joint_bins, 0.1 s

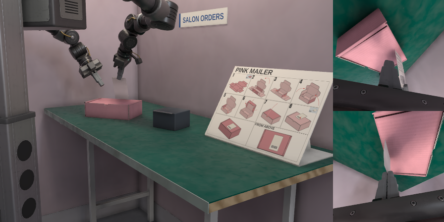R joints 71 18 -84 79 -56 -19 44, 629 -40 193, 31 38 -87, -94 -2 -34, 0. L joints 77 16 -109 56 -35 28 6, 639 70 154, 1 -62 -79, 72 -55 44, 0. Torso joints 853. Base. Camera -891 -819 338, 93 33 -18, 33 -94 0

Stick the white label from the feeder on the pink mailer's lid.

126 128 127 127 130 127 126 1 126 123 128 123 129 128 128 0 128 128 128 128
